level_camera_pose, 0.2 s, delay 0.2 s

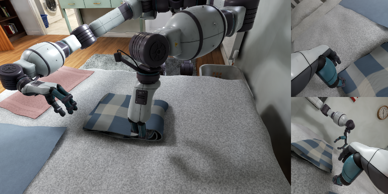R -351 449 485, 47 84 -28, 80 -54 -27, 65, tips 22 15 153, 30 100 154, 6 101 155. L -27 421 391, 10 92 38, 24 -39 89, 60, tips 22 -18 153, 30 -98 155, 5 -98 155. Camera 544, -3 63 77, 100 5 0
R412612371547584472580446473065t500500500i500500500m500500500 L493605348510592538524461589060t500500500i500500500m500500500

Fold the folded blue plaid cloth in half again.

R419613374541589479586455475054t500507500i500493500m500494500
